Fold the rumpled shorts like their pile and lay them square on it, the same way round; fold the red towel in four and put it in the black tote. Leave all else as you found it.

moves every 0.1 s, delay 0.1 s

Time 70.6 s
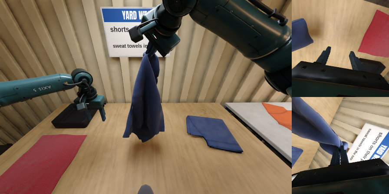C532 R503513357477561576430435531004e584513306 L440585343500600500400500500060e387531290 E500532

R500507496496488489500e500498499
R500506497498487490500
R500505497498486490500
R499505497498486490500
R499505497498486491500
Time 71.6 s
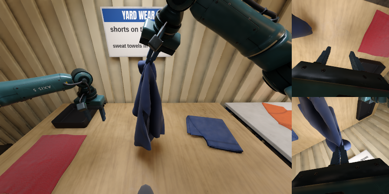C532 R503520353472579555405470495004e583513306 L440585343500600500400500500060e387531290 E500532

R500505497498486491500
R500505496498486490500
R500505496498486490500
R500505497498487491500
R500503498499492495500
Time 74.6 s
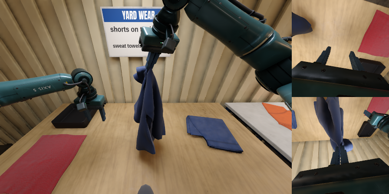C532 R503524351475587542407490464004e580514307 L440585343500600500400500500060e387531290 E500532

hold
hold
hold
hold
hold
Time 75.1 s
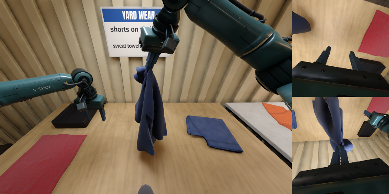C532 R503524351475587542407490464004e580514307 L440585343500600500400500500060e387531290 E500532

hold
hold
hold
hold
hold
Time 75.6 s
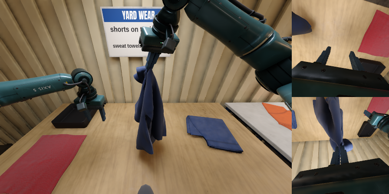C532 R503524351475587542407490464004e580514307 L440585343500600500400500500060e387531290 E500532

hold
hold
hold
hold
hold
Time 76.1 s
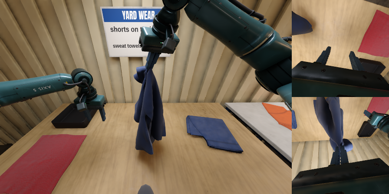C532 R503524351475587542407490464004e580514307 L440585343500600500400500500060e387531290 E500532

hold
hold
R500499500502493496500
R500499500504486493500e501496498
R500499499505483492500
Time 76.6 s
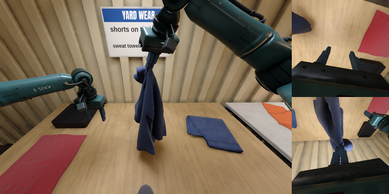C532 R503524351475587542409493460004e580514307 L440585343500600500400500500060e387531290 E500532

R501499499505484492500
R500500499505484492500
R500500500505483492500
R500499500505483492500
R500499500505484492500
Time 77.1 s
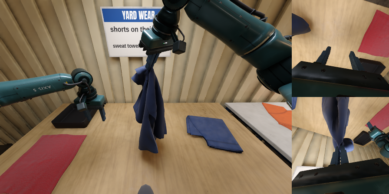C532 R503524351475587542425510434004e580513307 L440585343500600500400500500060e387531290 E500532

R500499499505484492500
R500500499505484492500
R500500500505484492500
R500499500505483492500
R500499500505483492500
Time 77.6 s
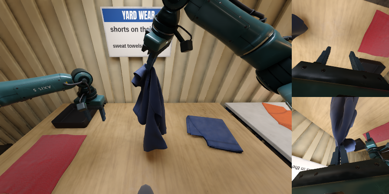C532 R503524351475587542451526417004e580514307 L440585343500600500400500500060e387531290 E500532

R500499500505484492500
R500499500506484492500
R500499499506483492500
R500499499505483492500e502497498
R501499500505484492500
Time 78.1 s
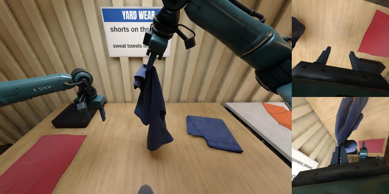C532 R503524351475587542483539409004e580514307 L440585343500600500400500500060e387531290 E500532

R501499500505484492500
R500500500505484492500
R500499500505484492500
R500499499505483491500
R500499499505483491500
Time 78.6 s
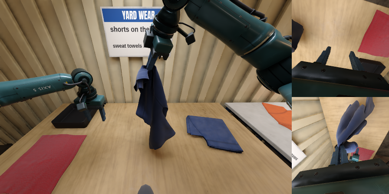C532 R503524351475587542517546413004e580513307 L440585343500600500400500500060e387531290 E500532

R500500500506484492500
R500499500506484492500
R500499500505484492500
R500499500505483492500
R500500500505483492500
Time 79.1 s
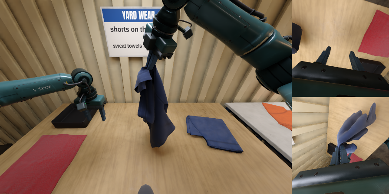C532 R503524351475587542549549428004e580513307 L440585343500600500400500500060e387531290 E500532

R500499500505484492500
R500499499505484492500
R500499499506483492500e502497498
R500499500505485493500
R500499500503491496500
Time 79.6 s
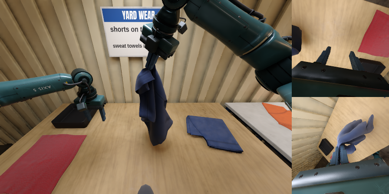C532 R503524351475587542575545452004e580513307 L440585343500600500400500500060e387531290 E500532

hold
R500499499501499499500
hold
hold
hold
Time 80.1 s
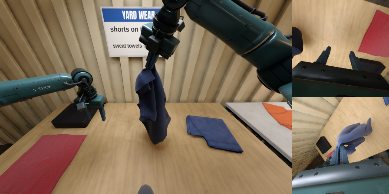C532 R503524351475587542581543460004e580513307 L440585343500600500400500500060e387530290 E500532

hold
hold
hold
hold
hold
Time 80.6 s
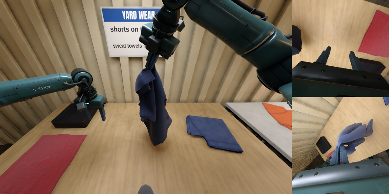C532 R503524351475587542581542459004e580513307 L440585343500600500400500500060e387530290 E500532

hold
hold
hold
hold
hold
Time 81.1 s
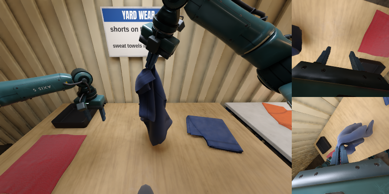C532 R503524351475587542581542459004e580513307 L440585343500600500400500500060e387530290 E500532

hold
hold
hold
hold
hold
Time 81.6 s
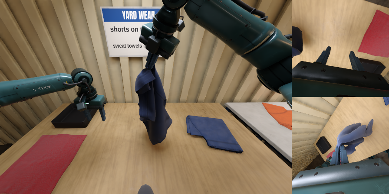C532 R503524351475587542581542459004e580513307 L440585343500600500400500500060e387530290 E500532

hold
hold
hold
hold
hold
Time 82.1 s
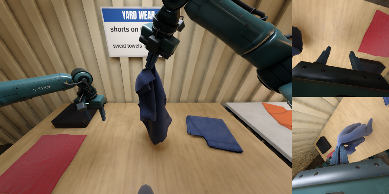C532 R503524351475587542581542459004e580513307 L440585343500600500400500500060e387530290 E500532

hold
hold
hold
hold
hold
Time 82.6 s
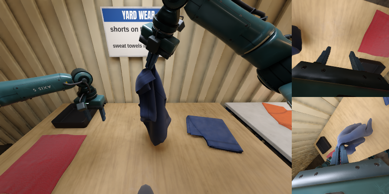C532 R503524351475587542581542459004e580513307 L440585343500600500400500500060e387530290 E500532

hold
hold
hold
hold
hold
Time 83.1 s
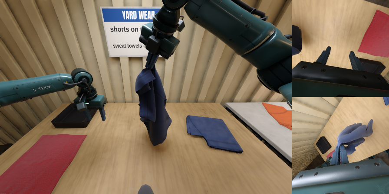C532 R503524351475587542581542459004e580513307 L440585343500600500400500500060e387530290 E500532

hold
hold
hold
hold
hold
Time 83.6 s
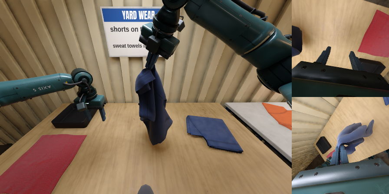C532 R503524351475587542581542459004e580513307 L440585343500600500400500500060e387530290 E500532

hold
hold
hold
hold
hold
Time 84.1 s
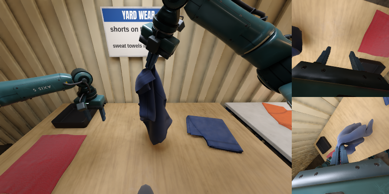C532 R503524351475587542581542459004e580513307 L440585343500600500400500500060e387530290 E500532

hold
hold
hold
hold
hold
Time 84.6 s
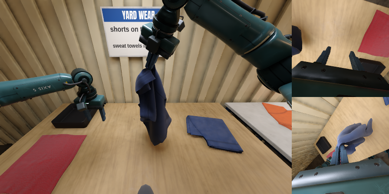C532 R503524351475587542581542459004e580513307 L440585343500600500400500500060e387530290 E500532

L501501499499498499500
L502502497498495498500
L503503496498492498500
L505504495497490497500
L507505493495486495500
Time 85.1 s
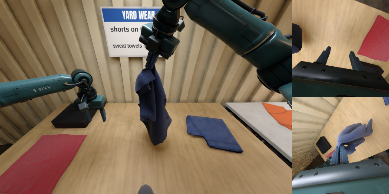C532 R503524351475587542581542459004e580513307 L441586341503600497400503491060e387531290 E500532

L508506492493483494500
L509506491492480494500
L510506489490477494500e499501499
L511506488488475494500
L512505488487473494500
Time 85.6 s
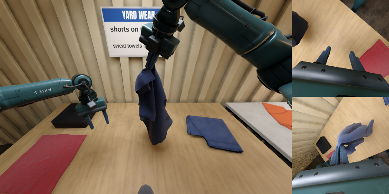C532 R503524351475587542581542459004e580513307 L446589336517598486411509455060e386533290 E500532

L513506487484470495500
L514504488482468495500
L516502488480466495500
L516501489478465496500
L516500489475465497500
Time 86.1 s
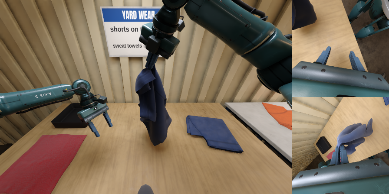C532 R503524351475587542581542459004e580513307 L454591330539588471452493413060e385537289 E500532

L516498491472464498500
L515496493470464499500
L515495495468464500500
L514494496465465501500
L513493499464467501500
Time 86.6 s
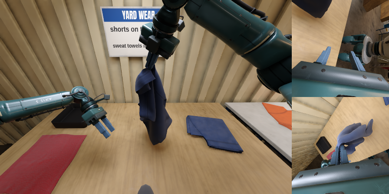C532 R503524351475587542581542459004e580513307 L463589326566565462517438423060e383541287 E500532

L511492501462468501500
L510491503461469501500
L508491506460471501500
L506492508460473501500e497511495
L505492509460476500500
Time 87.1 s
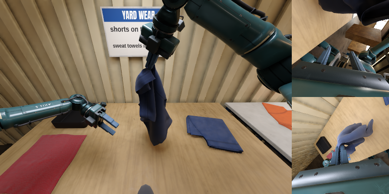C532 R503524351475587542581542459004e580513307 L467585328585541466541409492060e382544286 E500532

R500500500 L503493510460478500500
L501494511461480500500
L500494512462482499500
L499495512464484498500
L498496512466486497500
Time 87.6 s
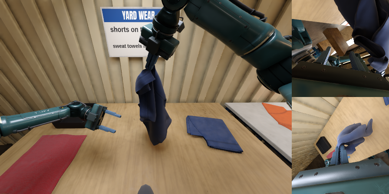C532 R503524351475587542581542459004e580513307 L468582334596519479528432568060e381548284 E500532

L497497512469488497500e498507496
L496498511472489497500e498507496
L496498510475491497500e498505496
L497498509478493497500
L497499508481494497500
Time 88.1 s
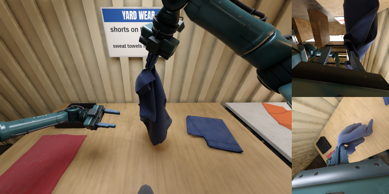C532 R503524351475587542581543459004e580513307 L466580340600505493508477597060e380551282 E500532

L497500507485495498500
L497500505489496498500
L498500503492497498500
L499500501
L500500500499500500500
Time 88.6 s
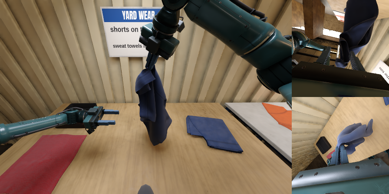C532 R503524351475587542581542459004e580513307 L465580343600500500500500600060e380552281 E500532

hold
L500500500
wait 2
L519496506500500500515
L539493511500500500529
L548492513
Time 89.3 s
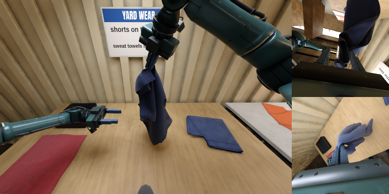C532 R503524351475587542581542459004e580513307 L470579345600500500500500600064e381552283 E500532

L545493512
L536495508
L528498503
L524500500
L524500499
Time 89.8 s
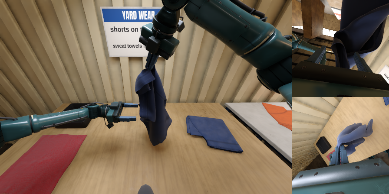C532 R503524351475587542581542459004e580513307 L490577349600500500500500600089e391554293 E500532

L524499499
L522499500
L514500500
hold
R500499500
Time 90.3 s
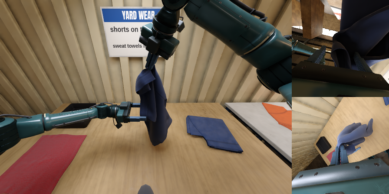C532 R503524351475587542581542459004e580513307 L501577349600500500500500600089e396555298 E500532

hold
hold
hold
hold
hold
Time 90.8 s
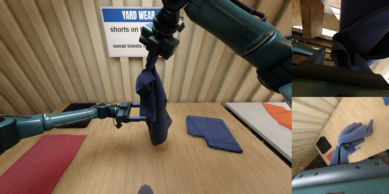C532 R503524351475587542581542459004e580513307 L501577349600500500500500600089e396555298 E500532

hold
hold
hold
hold
hold
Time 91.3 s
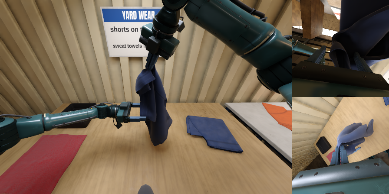C532 R503524351475587542581542459004e580513307 L501577349600500500500500600089e396555298 E500532

hold
hold
hold
L500500500500500500460
L500500500500500500460
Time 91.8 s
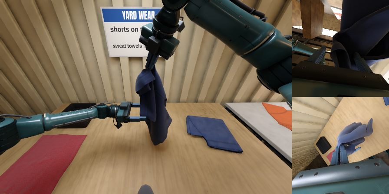C532 R503524351475587542581542459004e580513307 L501577349600500500500500600089e396555298 E500532

L500500499500500500460
L500500499500500500460
L500500500500500500460
L500500500500500500490
L500500500500500500490
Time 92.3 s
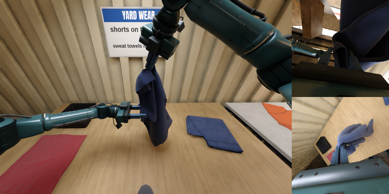C532 R503524351475587542581542459004e580513307 L501577349600500500500500600046e396555298 E500532

L500500500500500500490
L500500500500500500490
L500500500500500500490
L500500500500500500490
L500500500500500500490
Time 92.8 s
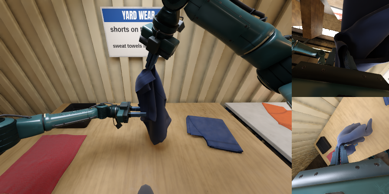C532 R503524351475587542581542459004e580513307 L501577349600500500500500600024e396555298 E500532

L500499499500500500490
L500499499500500500491
L500500500500500500494
hold
L500500500500500500495
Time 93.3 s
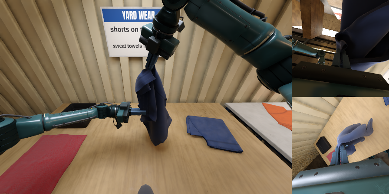C532 R503524351475587542581542459004e580513307 L501577349600500500500500600005e396555298 E500532

hold
hold
hold
hold
hold
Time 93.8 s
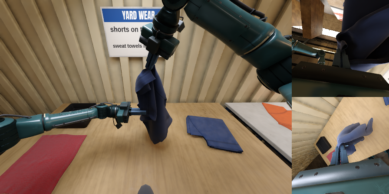C532 R503524351475587542581542459004e580513307 L501577349600500500500500600003e396555298 E500532

hold
hold
R502499500 L490495500501498507500
R503499500 L479489500501496515500
R504499499 L474486499501496518500
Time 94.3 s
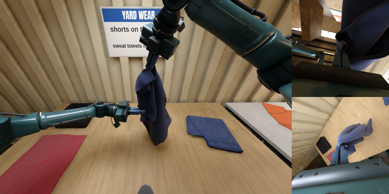C532 R503524351475587542581542459004e580513306 L498575349600507502498499600003e394553297 E500532

R504499499 L475486499501496518500
R505500500 L475487500501496518500
R504500500 L474486501501496518500
R504499499 L477483501502496516500
R504499499 L481479501503496514500e499459486
